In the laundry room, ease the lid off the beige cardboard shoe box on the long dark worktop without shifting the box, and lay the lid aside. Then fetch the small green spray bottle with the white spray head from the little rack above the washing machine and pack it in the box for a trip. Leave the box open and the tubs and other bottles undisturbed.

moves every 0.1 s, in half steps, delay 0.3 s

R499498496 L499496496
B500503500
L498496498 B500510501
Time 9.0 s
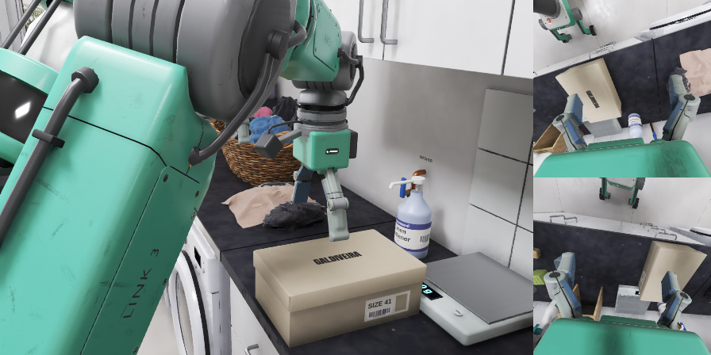C519 R513567400500600500471500596116e483501320 L479563508500600500471500596116e452500427

B500519502
B500529503
B499539504
B499546504
B499553505
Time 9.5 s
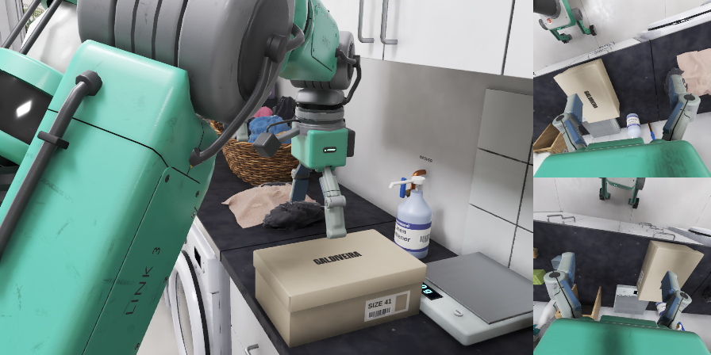C519 R512567403500600501470499595116e482501324 L477562511500600500470499595116e451500431

B500558506
R498496502 B499562506
B499566506
B499568506
B499568507
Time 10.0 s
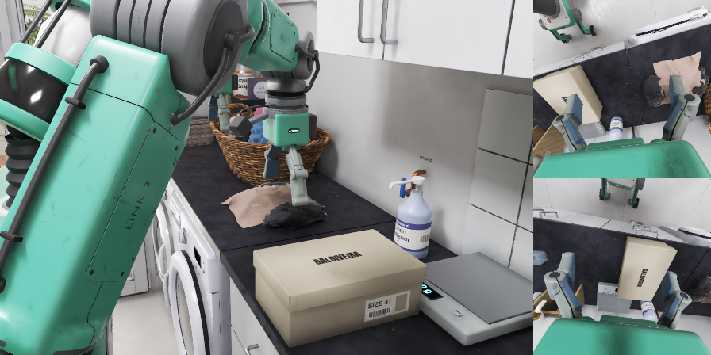C519 R501567433500600500468500595116e474501351 L465563541500600500468500595116e442500457

B499567507
B499566507
B499563506
B499557506
B500550505
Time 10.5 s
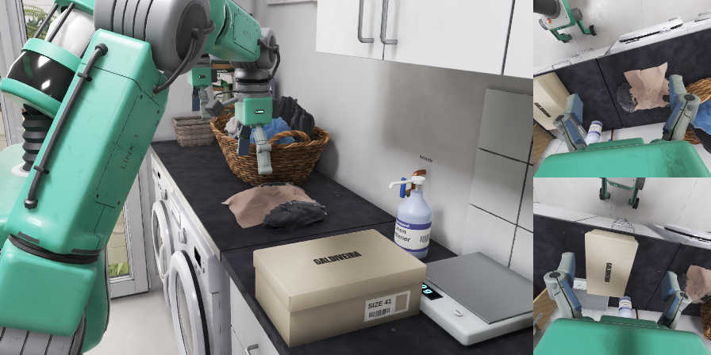C519 R488567471500600500466500594116e463501386 L449563577500600500466500594116e428500491

B500544504
B500536504
B499527503
B499517502
B500508501
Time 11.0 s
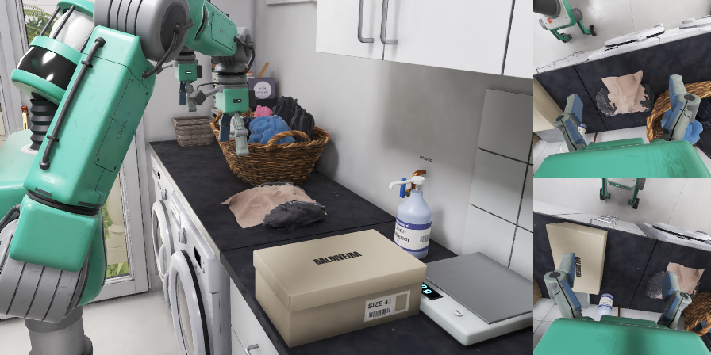C519 R477567499500600499464501593116e453501415 L436564605500600500464500593116e416500519

hold
hold
hold
hold
hold
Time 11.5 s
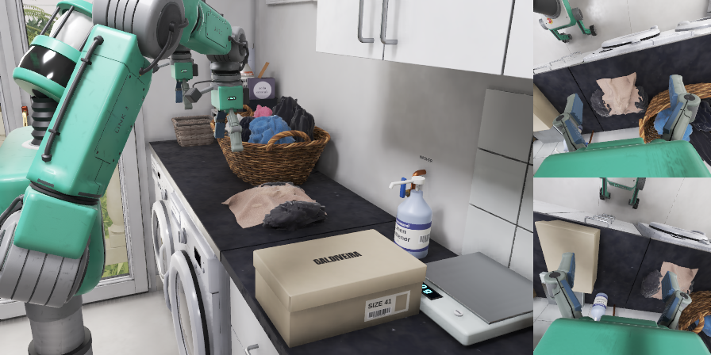C519 R474567505500600500464500593116e450500422 L433563610500600500464500593116e412500525

hold
hold
hold
hold
R505502489500504502500 L506500483500504500500
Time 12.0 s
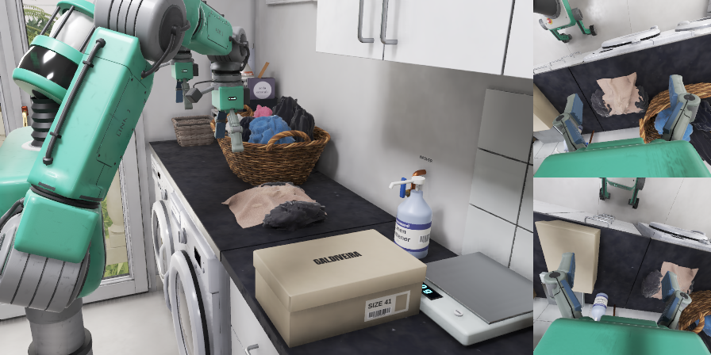C519 R474567505500600500464500593116e450501423 L432563610500600500464500593116e412500527

R513508479500510504500 L516508470498510498500
R524516469499518506500 L533516450494518497500
R534522458499526508500 L545524431492526497500
R538528450497530510500 L552528420491530495500e508504469
R541530449497532510500 L555530416491532495500e510506471
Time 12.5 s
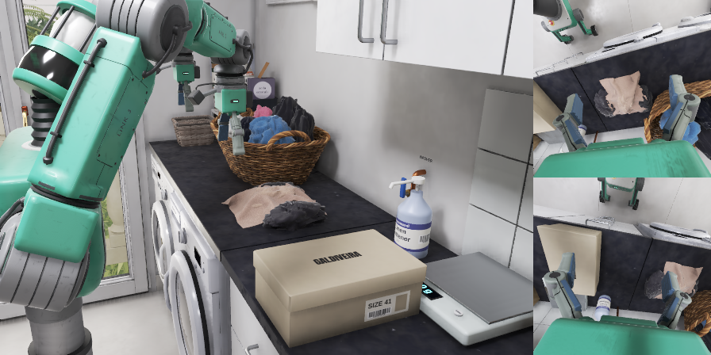C519 R476569503498600499469500595116e451501423 L435565606501600498469502595116e412499526

R543532449497534510500 L557532416491532495500e507506473
R543530449497534510500 L555534416491532495500e504504480
R540530451497534510500 L555534416489532495500e491494495
R540530451499532510500 L555532416489532495500e480488512
R540532451497532510500 L555532418491532495500e481488520
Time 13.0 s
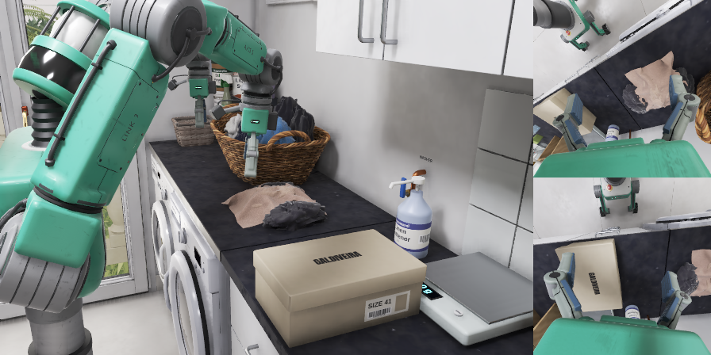C519 R488577490488599499498501600116e458501417 L450574585503599490497510599116e413500516

R543532449497532510500 L555532416491532493500e486492529
R542530451497534510500 L555532414489532493500e501500524
R540530451497534510500 L555532416489532495500e516508516
R541530449497532510500 L555532416491532495500e519510529
R543530449499532510500 L557532416491532495500
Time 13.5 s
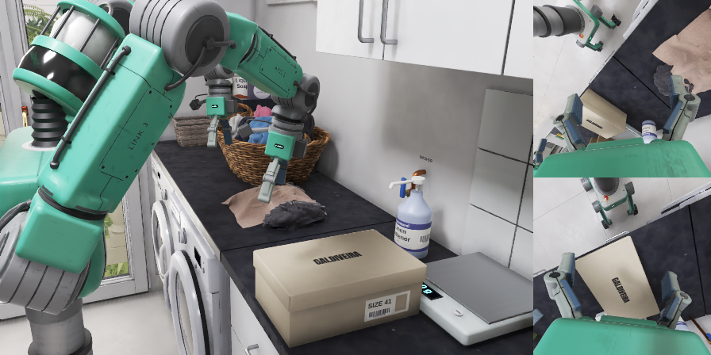C519 R500586477478598501528505596116e466504411 L466584563503598480528519594116e409498517

R542530451497532510500 L555532416489532495500
R542530451497532508500 L555532416489532495500
R540532451497532510500 L555534418491530493500e541526527
R540530451497534510500 L555534418491530493500
R540530453497534510500 L555532418489532495500
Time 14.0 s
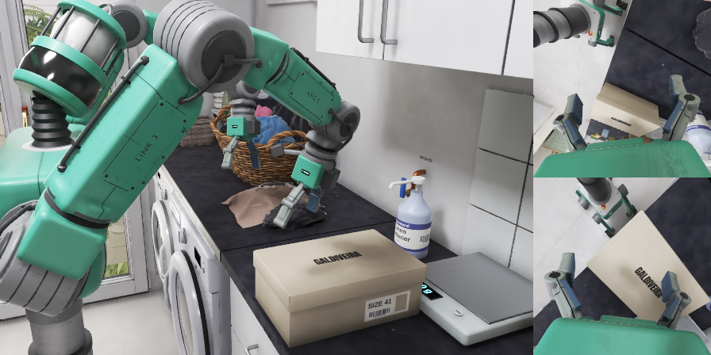C519 R512595464470595506556512582116e474508404 L482594540498596470556525579116e414501522

R542530453497532510500 L555532418489532495500
R542530451497532510500e537532474 L555534418491532495500
R540530453497532510500 L552534420491532493500e559556513
R538528454497532508500 L550532424491530493500
R533526460497528508500 L547528433491526495500e553564509
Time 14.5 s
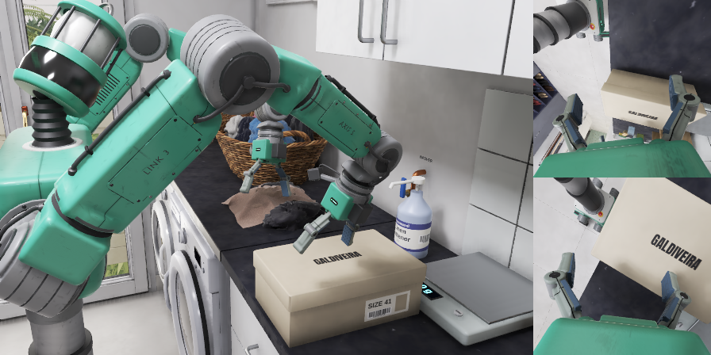C519 R524605451464592514577521561116e482513399 L497604518493593463578528556116e426510525

R524516471499520506500 L533520450492520497500e543554511
R514510484500514504500 L518512468494512497500e529538510
R505500495 L505502489
L498498500498502498500
hold
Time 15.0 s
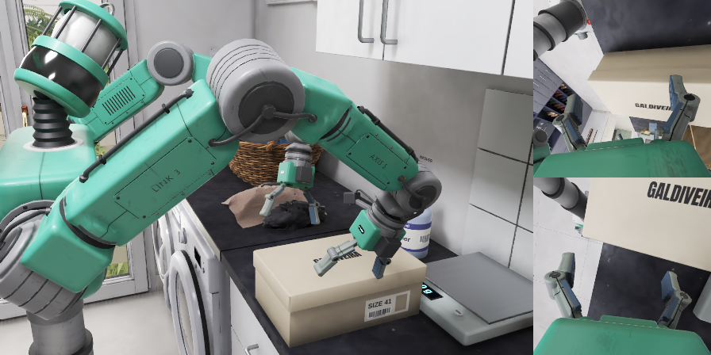C519 R534612441461589522587528540116e489520392 L510612500486590459590529534116e440524527

R496498501 L496498501
hold
hold
R496494501 L496496501
R494494503 L494494503
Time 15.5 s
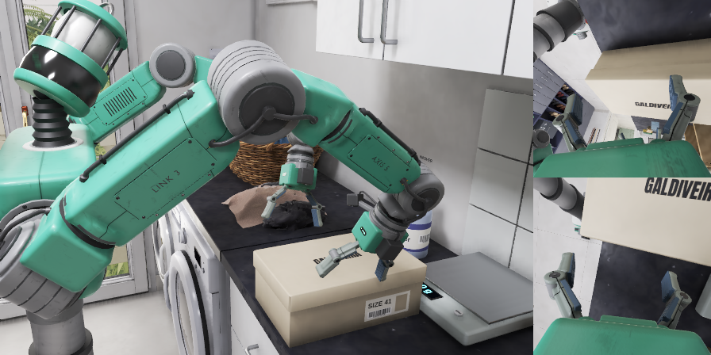C519 R534613440462590522588528538116e490521392 L511612499487590458591528532116e441525527

R494494503
hold
hold
hold
R498512504 L498514502
R497532506 L498534504
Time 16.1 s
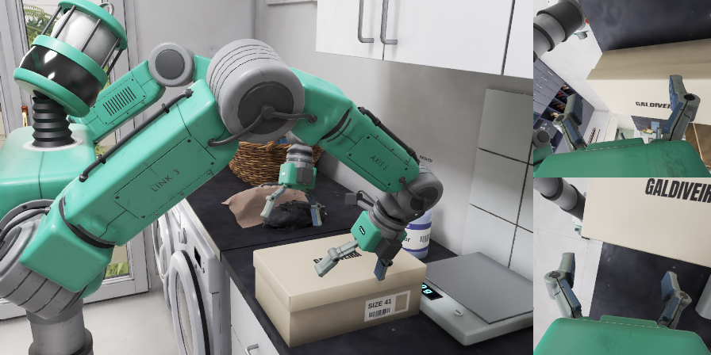C519 R534612440462590522588528538116e489520392 L510612499487590458591528532116e441525527

R497558510 L500558504
R496574514498500500500 L501572504
R494568517 L500570498
R492552519 L501556492
R490532517 L501532488
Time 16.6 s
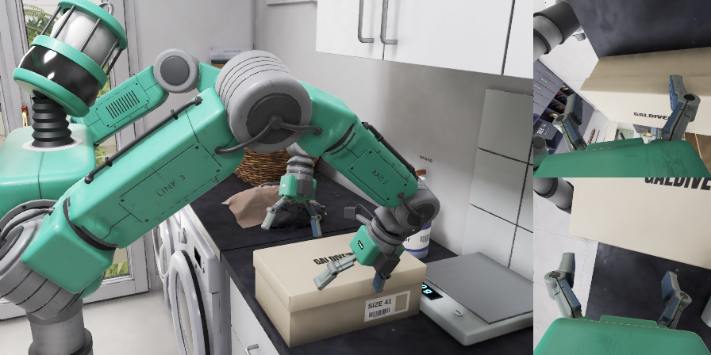C519 R534622442462590522588528538116e492524394 L511622500486590458590528532116e443529528

R490514513 L501514488
R493504507 L499504494
hold
hold
hold
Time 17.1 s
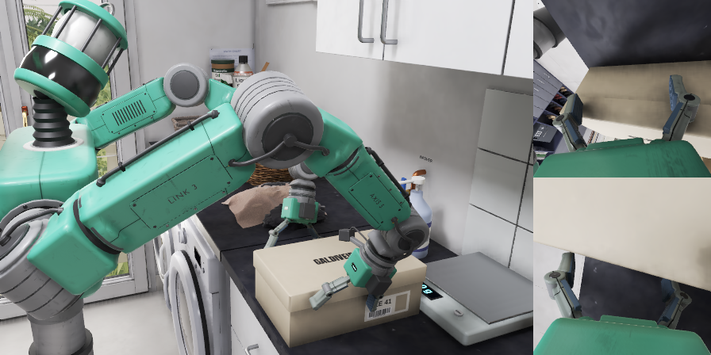C519 R532633446462590522588529538116e496530398 L512633497486590458591528532116e448537528

hold
L498496500
R495496505 L499496496
R493496511 L499496490
R492496515 L501498488
R492496517 L502498486
hold
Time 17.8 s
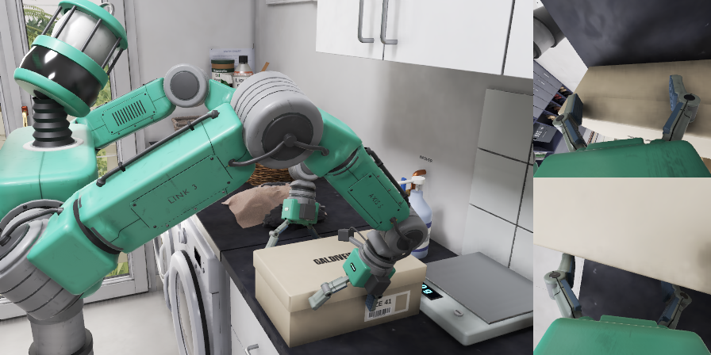C519 R532633446462590522588528538116e496530399 L512633497487590458590528532116e448537527

R492496515
R492496515502500500500
hold
R490496513502500502500 L501496488498500500500
R490496515500500504500 L502496486498500502500
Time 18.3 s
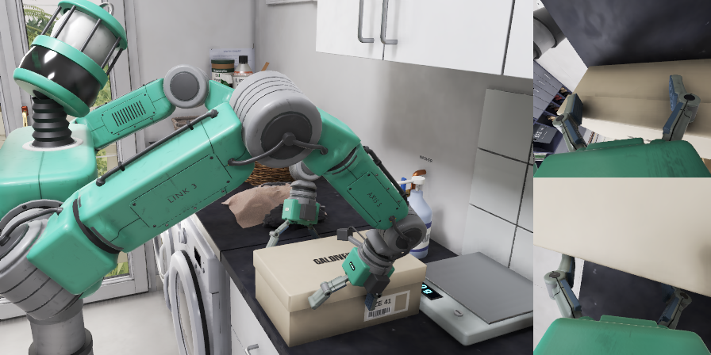C519 R532633447462590521588528538116e496530400 L512633497486590459591528532116e448537527

R490496513499500506500 L500496486495500505500
R490494513499500508500 L498496486495500505500
R488496513499500508500 L498496486495500507500
R488496513499500508500 L498496486495500507500
R488496515499500508500 L496498483495498507500
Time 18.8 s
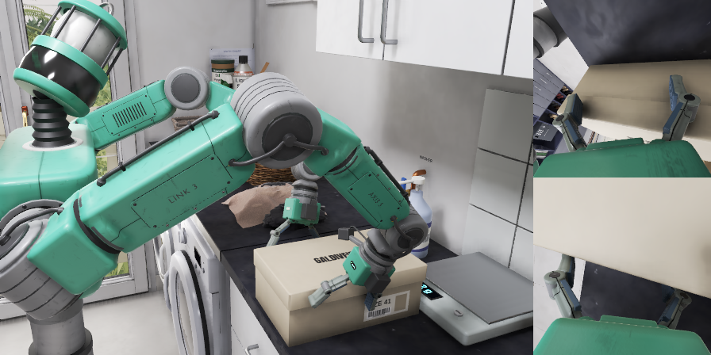C519 R532633447460589520587531538116e496531400 L513633497484589458590531531116e449538527

R488498515499500508500 L496498483495498505500
R488498515 L498498486495500505500
hold
L498500486
hold
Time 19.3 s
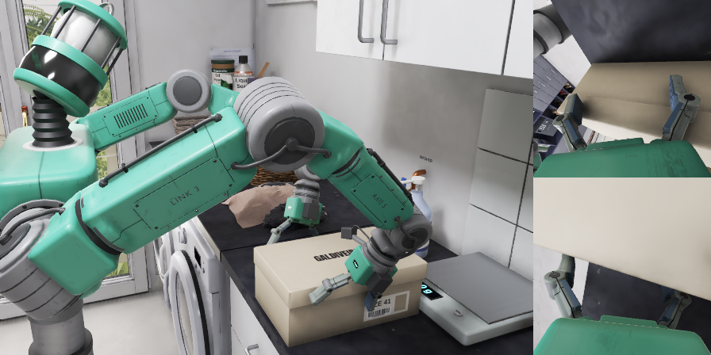C519 R532632446456588519586535537116e497532401 L512632496480588457588535531116e450540527

hold
R491498511500500502500 L495500489498498500500
R493498507500502500500 L495500493500496498500e503506506
R496498501499504494500 L494498497504496497500e499500508
R498496498498504488500 L496496503509496491500
R500490498495502477500 L495490505518496486500e489476489
R500484500492500469500 L497484506526500483500e485470478
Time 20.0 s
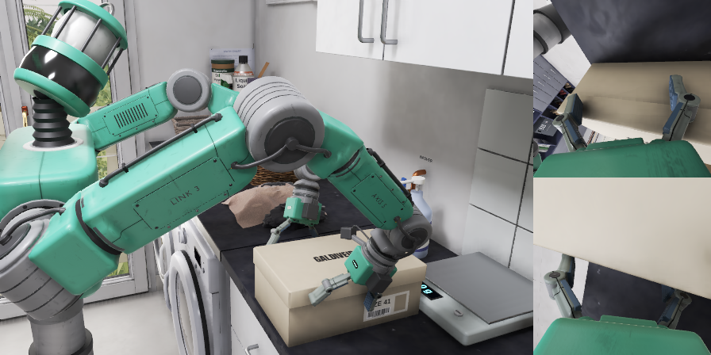C519 R532632446457588519586534537116e497532401 L512632496481588457589534531116e449540528

R500480502488500466500 L500480504531502482500e484470468
R500480502488498466500 L500482504531502482500e485472462
R502482502490498468500 L500484502528502483500e487478462
R502484502491498473500 L500486502526502485500e488484468
R500490502494500481500 L500490500515500490500e496494483
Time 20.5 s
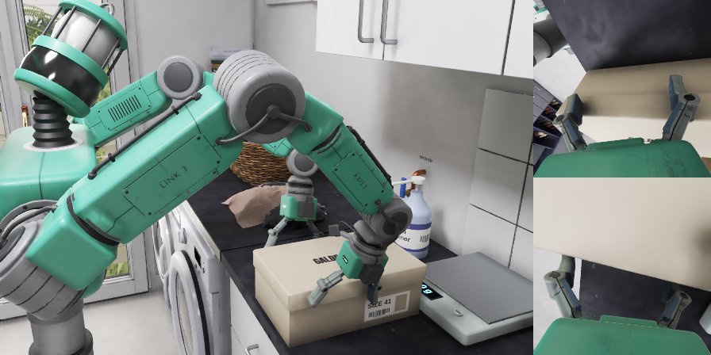C519 R532630446477596514592517536116e489522404 L512630497493596474592517536116e445531524

R498494504 L500494498506500497500e502504498
R495496507 L500496496e507510505
R495496511500500500500 L503496492e507512507
R492494513 L501494488e507510509
R492490513 L501490488e507510511
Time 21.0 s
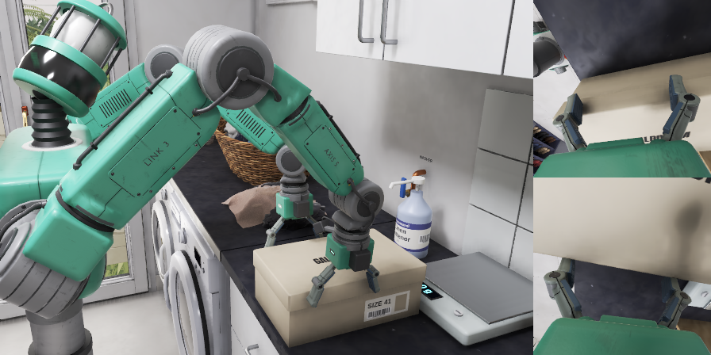C519 R533628446497600508593500536116e480515411 L513628498503600492593500536116e442526518

R492478513 L501476488e502504514
R490464513 L500464488e497496512
R490450513 L500450488e493490505
R490446515 L500446488
R492450515 L501450488
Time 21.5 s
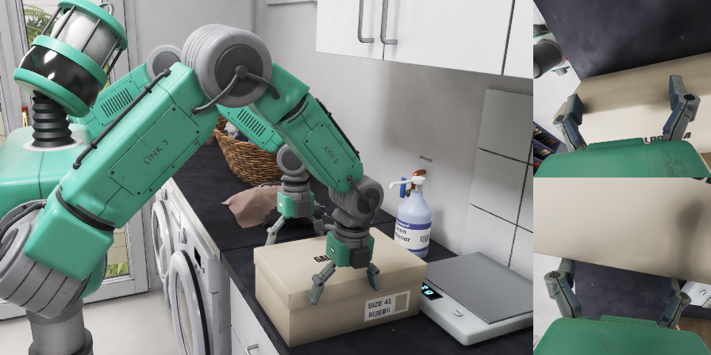C519 R533626446497600507593500536116e479514411 L513626498502600493593500536116e442526521

R492462513 L501460488
R492476513 L502476486
hold
L500496488
hold
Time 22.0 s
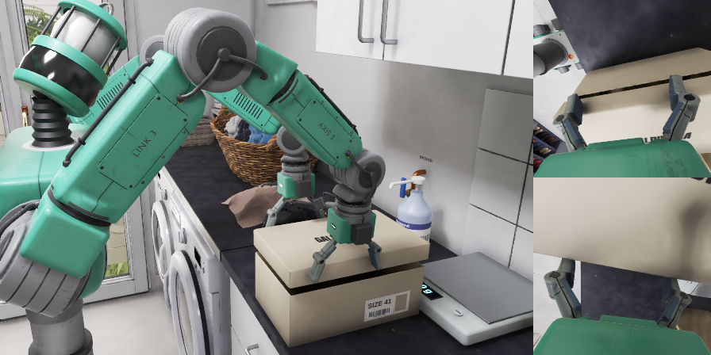C519 R533614446498600507593500536116e474509409 L513614498503600494593500536116e438521522

R490496517 L499496490
R487496525 L496496498
R484496534 L493496509496500498500
R475496553 L487496527
R467496570502502500500 L480496546
R461496588 L476494563498502500500
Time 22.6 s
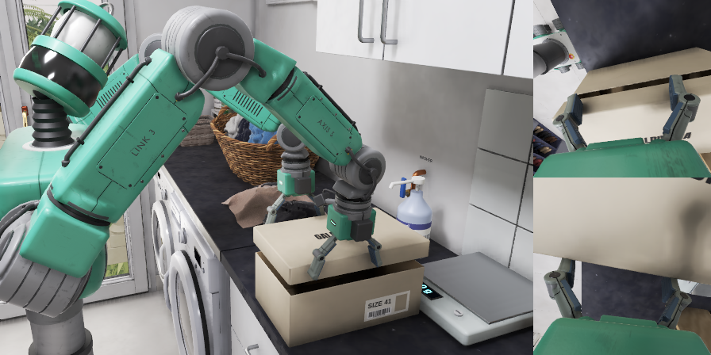C519 R533613447497600507593500536116e474509409 L513614498502600494593500536116e438521523

R456496597502504502500 L473494573498504500500
R455496599 L470496575
R455496599504502500500e488518549 L470498575496502500500
R455498599504502500500e488520549 L471496573
R456498597504502500500e494522546 L471496573498502500500
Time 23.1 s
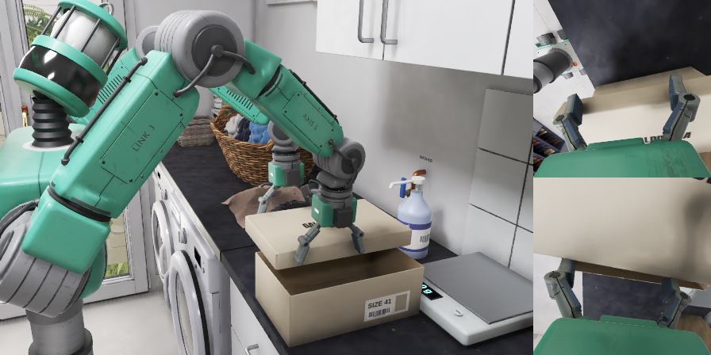C519 R526614462498600507594500534116e469510420 L507613514502600493594500534116e433517533

R456496597504504500500e508526531 L473496573498502500500
R456496597e519530523 L473498573498502500500
R458502593504502500500e521534525 L473502569498502500500
R459510590504502500500e523540529 L476508565498502500500
R462524582e526548532 L477524558498502500500
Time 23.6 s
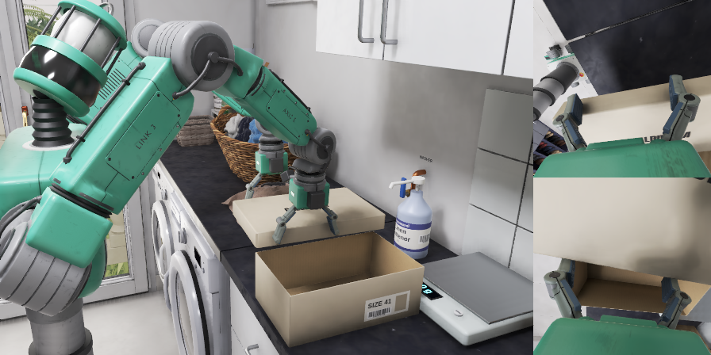C519 R516614485498600506595500531116e466514431 L499613538503600493595500531116e425514549

R466538574506502501500e530554532 L480540548
R472556559e537560529 L486558534
R478570546e539564525 L490570519498500500500
R484578530e531564528 L495580505
R488580519504500500500e523560529 L499582494
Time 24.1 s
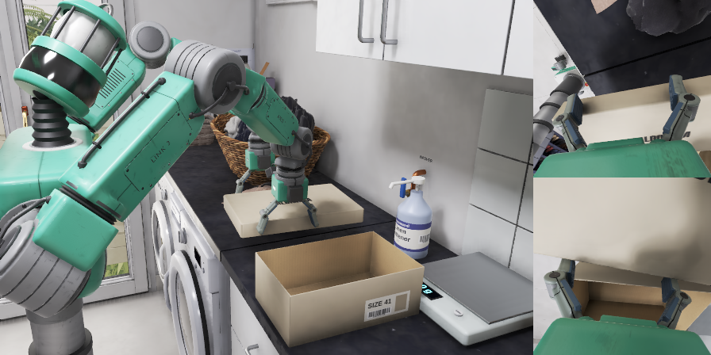C519 R508619505498600506596500529116e471523438 L492619558503600493596500529116e420516561

R488574513 L500576488
R491562511 L502564486
R493546509 L502546484
R491530509e515534508 L500530484
R491514509e516528502 L502516484
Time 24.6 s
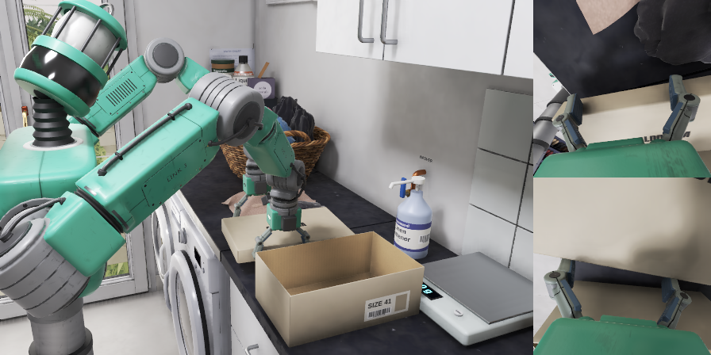C519 R506641511498600506596500528116e477537444 L490640564502600492596500528116e427526566

R493504509e512522500 L502508484
hold
R493498511 L502496486498500500500
hold
hold
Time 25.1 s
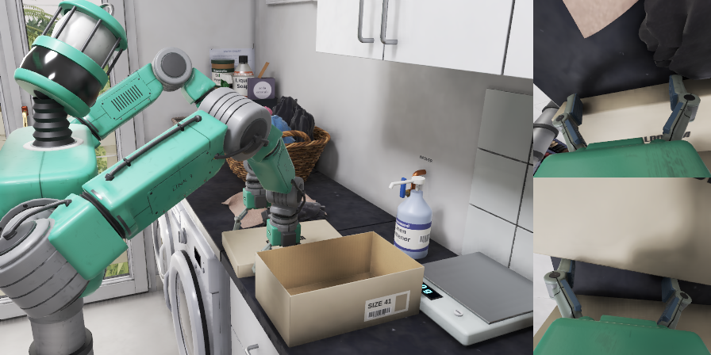C519 R506649511498600507596500528116e480542444 L490649564502600493596500528116e431531566

R493498507 L501498488
R494494503 L501494492
R496480498 L500480498
R499458494 L498458504500500498500
R499428492 L495426507504502499500
R499402492 L493402511510506497500
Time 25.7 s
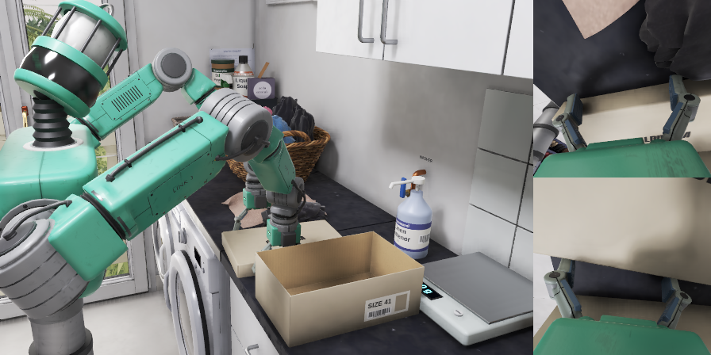C519 R506649511498600507596500528116e481542444 L490649564502600492596500528116e431531567

R497390492e490452470 L492390513517512494500
R499396492e493462473 L495398511519516492500
R500434496 L497436506513510496500e487460456
L500478502e515480447
L502498500e525494447
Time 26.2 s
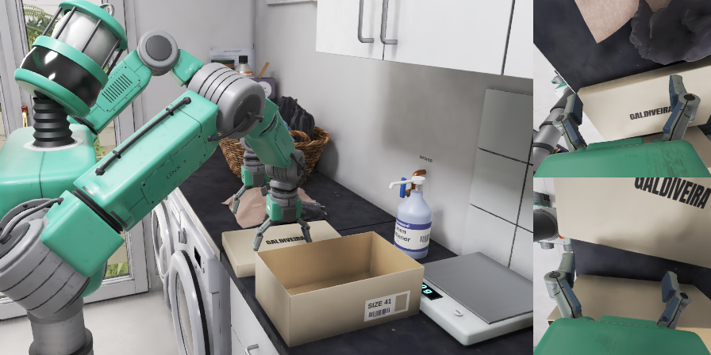C519 R505629510498600508596499528116e477530438 L489629567506600499597495523116e421519563

Le525498449
L497496496502500500500e522500450
Le524502451
R498480488 L496482503506506497474e512494453
R500454472 L498454518517514494500
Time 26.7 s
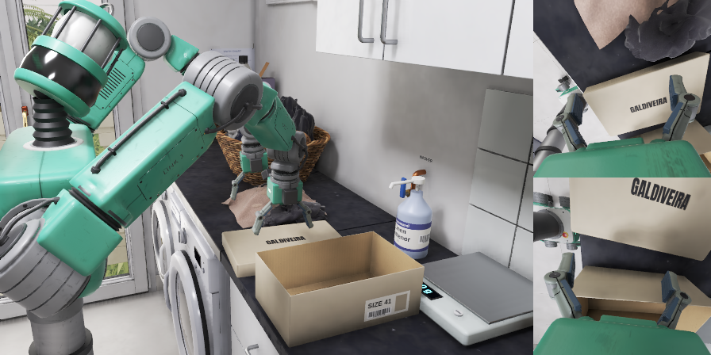C519 R506622510498600508596500528116e476527436 L489621568507600504598492518116e422511549

R500442450 L492442529525518491500
R501450430 L488452535530520490500
R502462420 L491468539530522488500
R504468420e504468436 L495474542530522490500
R504470420e504472434 L493472541530522490500
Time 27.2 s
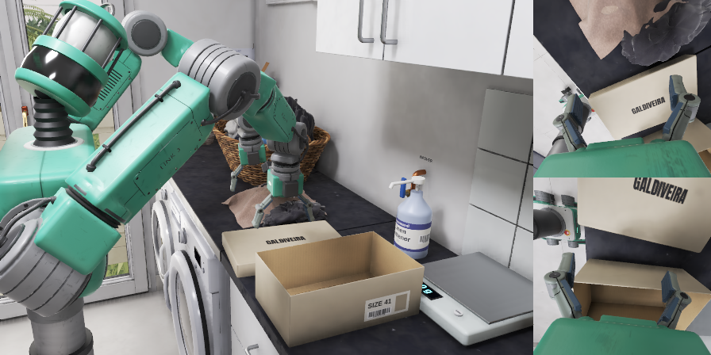C519 R506614504498600508596500528116e475521430 L488614572512598515599487508115e421506537

R502468420e500474434 L491470541530522488500
R500468417 L489470541530522488500
R502468418 L491470541530522490500
R504468418 L491470541530522490500
R502468420 L491472541530522488500
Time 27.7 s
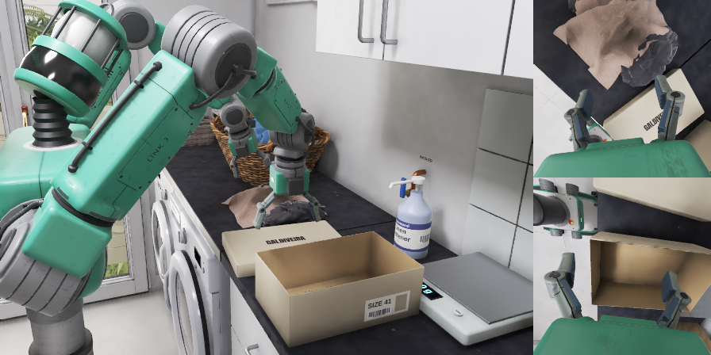C519 R507605483498600509596499528116e474510411 L486607584528589536596477483090e416502529

R502468420e493486431 L491472541532522488500
R502468422e493490431 L491470539530520490500
R504470420e488492432 L491470539530520490500
R502468420 L491472541530522488500e524518489
R502468420 L491472541530522488500e524518501
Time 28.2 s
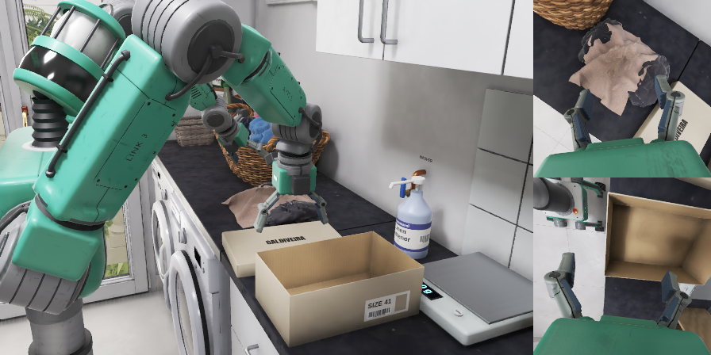C519 R508597461498600509596499528116e470503392 L484600595546573551587476456090e416502522

R502468422 L491470543530522488500e525516511
R502468422 L491470543530522488500e517512528
R502468422 L491472543530522488500e513510540
R500468421 L489472543530520488500e515512542
R500468423 L489470541530520490500e517514542
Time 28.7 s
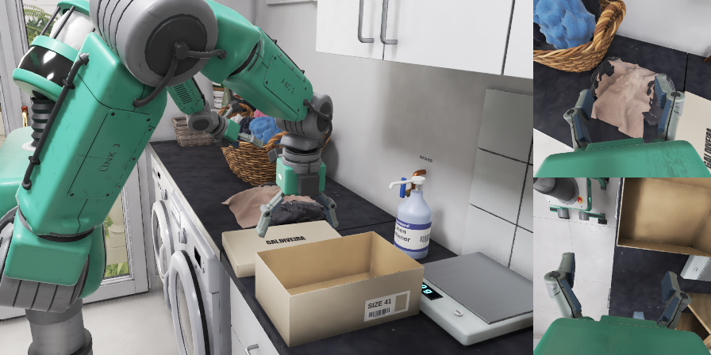C519 R509589440498600509596499528116e465501372 L482592607564552557573483434090e421505520

R500474436 L492476533525518491500e515516540
R502480454 L493482525517514492500e510514532
R501486474 L494490515511508495500e507510521
R499492490 L497494508e505504509
hold
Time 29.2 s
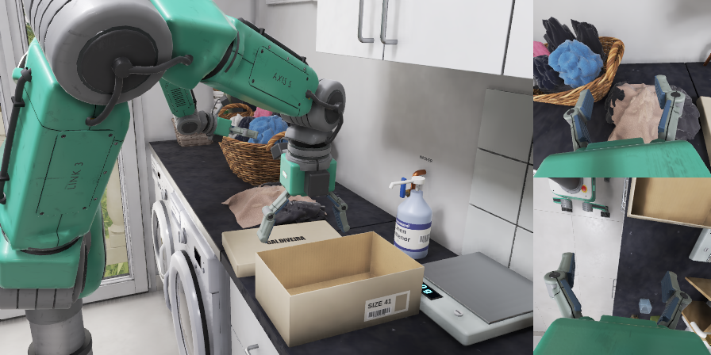C519 R510582419498600509596499528116e457503354 L480585617578530554558497418090e423508531

hold
hold
B500502500
B500506500
B500512500
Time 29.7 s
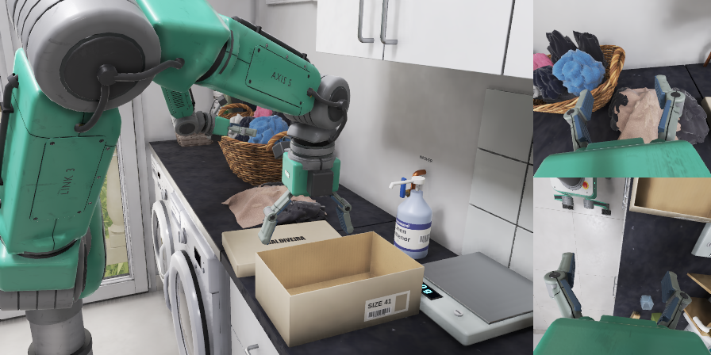C519 R511581416498600508596500528116e456503351 L480584619581526553555500416090e424509533

B500518500
B500524500
B500530500
B500536500
B500541500
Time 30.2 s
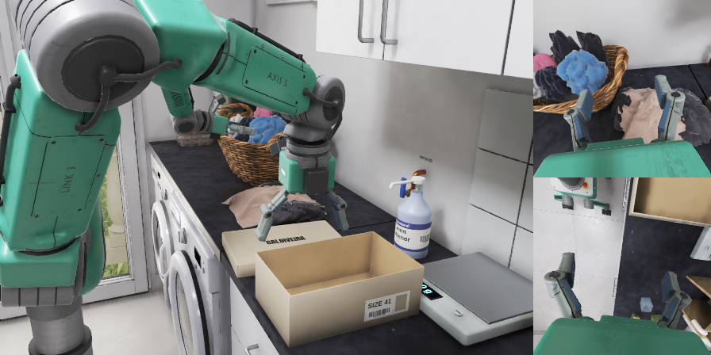C519 R509581420498600508596500528116e454503356 L478584624581526553555500416090e422509538

B500545500
B500549500
B500554500
B500558500
B500562500
